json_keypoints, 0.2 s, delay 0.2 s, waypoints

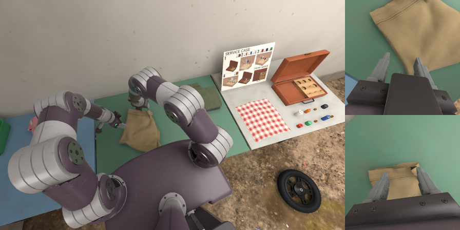R 527 -32 108, 27 -11 -96, -49 -87 -4, 62. L 456 130 125, 11 -24 -96, -94 -33 -3, 58. Base. Camera 3 -24 912, 42 -19 -89, -40 -92 0
{"right": {"points": [494.2, -18.6, 223.1, 547.0, 4.4, 110.0, 506.8, -67.4, 106.7]}, "left": {"points": [442.5, 158.6, 240.7, 419.6, 117.2, 123.8, 492.9, 143.0, 126.1]}, "base": [0.0, 0.0, 0.000]}

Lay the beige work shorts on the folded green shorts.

{"right": {"points": [470.4, -49.3, 222.5, 523.1, -26.5, 109.4, 482.8, -98.3, 106.1]}, "left": {"points": [481.2, 135.8, 235.8, 466.1, 83.0, 122.3, 528.8, 128.8, 119.2]}}
